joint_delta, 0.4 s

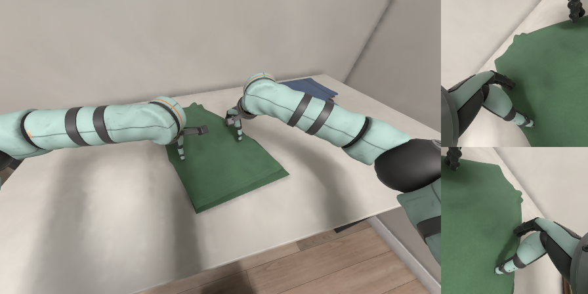R joints 101 36 -61 79 85 -81 60, 674 15 37, 0 0 -100, 87 49 0, 74, tips 13 -4 104, 18 83 106, 4 82 105. L joints 104 67 -74 118 99 -117 142, 579 186 36, 0 0 -100, -88 -48 0, 74, tips 13 4 105, 18 -83 105, 4 -83 105. Torso joints 89. Base. Head 6 26. Camera 272 10 377, 68 9 -73, 10 -99 -4

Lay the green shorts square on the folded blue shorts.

R486496496503482512501501t500500500i500500500m500500500 L482498496503477511502501t500500500i500500500m500500500 B500500500
